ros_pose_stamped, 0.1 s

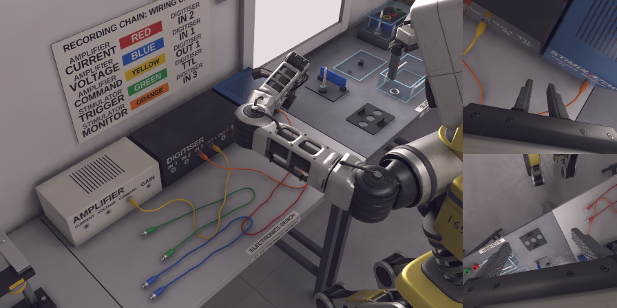R 340 -150 1089, 0 0 -100, 0 100 0, 110. L 559 136 885, 29 18 -94, 54 -84 0, 27. Base. Camera -405 785 1821, 64 -35 -69, -48 -88 0
right_pose: {position: {x: 0.3398, y: -0.1502, z: 1.0891}, orientation: {x: 0.000, y: -1.000, z: 0.000, w: 0.000}}
right_gripper: {position: 0.1100}
left_pose: {position: {x: 0.5590, y: 0.1360, z: 0.8855}, orientation: {x: -0.946, y: -0.275, z: -0.166, w: 0.048}}
left_gripper: {position: 0.0267}
base: {forward: 0.0000, left: 0.0000, turn_left: 0.000}

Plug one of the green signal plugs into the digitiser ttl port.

right_pose: {position: {x: 0.3396, y: -0.1502, z: 1.0883}, orientation: {x: 0.000, y: -1.000, z: 0.000, w: 0.000}}
left_pose: {position: {x: 0.5285, y: 0.1881, z: 0.8848}, orientation: {x: -0.919, y: -0.356, z: -0.159, w: 0.065}}
